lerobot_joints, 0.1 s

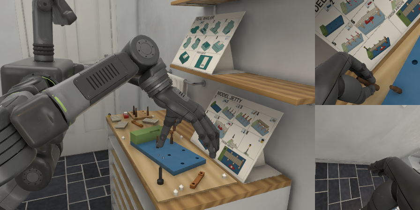R joints 115 88 -85 123 -107 92 -124, 400 -423 1053, 0 0 -100, 91 -42 0, 96, tips 15 -12 123, 21 106 124, 4 106 125, -13 107 122, -28 104 102. L joints 88 52 -92 108 52 -64 61, 535 202 873, 0 0 -100, -100 9 0, 3, tips 16 -38 124, 24 -52 125, 6 -59 125, -10 -42 56, -22 -42 51. Torso joints 246. Base. Camera 242 -919 1295, 18 95 -27, 98 -18 0
{"right_j1.pos": 114.8, "right_j2.pos": 87.5, "right_j3.pos": -84.5, "right_j4.pos": 122.8, "right_j5.pos": -107.2, "right_j6.pos": 91.7, "right_j7.pos": -123.5, "right_grip.pos": 100, "right_thumb_x.pos": 15.0, "right_thumb_y.pos": -12.0, "right_thumb_z.pos": 123.1, "right_index_x.pos": 21.1, "right_index_y.pos": 105.6, "right_index_z.pos": 124.2, "right_middle_x.pos": 4.0, "right_middle_y.pos": 106.3, "right_middle_z.pos": 125.3, "right_ring_x.pos": -12.5, "right_ring_y.pos": 106.7, "right_ring_z.pos": 121.6, "right_little_x.pos": -28.1, "right_little_y.pos": 104.4, "right_little_z.pos": 102.2, "left_j1.pos": 88.5, "left_j2.pos": 51.7, "left_j3.pos": -92.0, "left_j4.pos": 108.3, "left_j5.pos": 52.2, "left_j6.pos": -63.5, "left_j7.pos": 60.6, "left_grip.pos": 3, "left_thumb_x.pos": 15.5, "left_thumb_y.pos": -37.8, "left_thumb_z.pos": 124.0, "left_index_x.pos": 24.0, "left_index_y.pos": -52.0, "left_index_z.pos": 125.0, "left_middle_x.pos": 5.7, "left_middle_y.pos": -59.0, "left_middle_z.pos": 125.0, "left_ring_x.pos": -9.9, "left_ring_y.pos": -42.0, "left_ring_z.pos": 56.3, "left_little_x.pos": -22.0, "left_little_y.pos": -42.2, "left_little_z.pos": 50.9, "t1.pos": 246.1, "forward.pos": 0.0, "left.pos": 0.0, "turn_left.pos": 0.0}

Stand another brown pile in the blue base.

{"right_j1.pos": 114.8, "right_j2.pos": 87.6, "right_j3.pos": -84.6, "right_j4.pos": 122.8, "right_j5.pos": -107.3, "right_j6.pos": 91.6, "right_j7.pos": -123.5, "right_grip.pos": 100, "right_thumb_x.pos": 14.9, "right_thumb_y.pos": -12.0, "right_thumb_z.pos": 123.1, "right_index_x.pos": 21.1, "right_index_y.pos": 105.6, "right_index_z.pos": 124.3, "right_middle_x.pos": 3.9, "right_middle_y.pos": 106.3, "right_middle_z.pos": 125.3, "right_ring_x.pos": -12.6, "right_ring_y.pos": 106.7, "right_ring_z.pos": 121.6, "right_little_x.pos": -28.2, "right_little_y.pos": 104.3, "right_little_z.pos": 102.2, "left_j1.pos": 87.0, "left_j2.pos": 40.9, "left_j3.pos": -92.3, "left_j4.pos": 104.2, "left_j5.pos": 48.7, "left_j6.pos": -66.9, "left_j7.pos": 66.8, "left_grip.pos": 0, "left_thumb_x.pos": 16.1, "left_thumb_y.pos": -49.9, "left_thumb_z.pos": 119.9, "left_index_x.pos": 22.7, "left_index_y.pos": -47.9, "left_index_z.pos": 123.5, "left_middle_x.pos": 5.6, "left_middle_y.pos": -50.1, "left_middle_z.pos": 121.0, "left_ring_x.pos": -10.4, "left_ring_y.pos": -41.5, "left_ring_z.pos": 56.9, "left_little_x.pos": -21.6, "left_little_y.pos": -42.2, "left_little_z.pos": 50.7, "t1.pos": 246.4, "forward.pos": -0.1, "left.pos": -0.1, "turn_left.pos": 0.0}
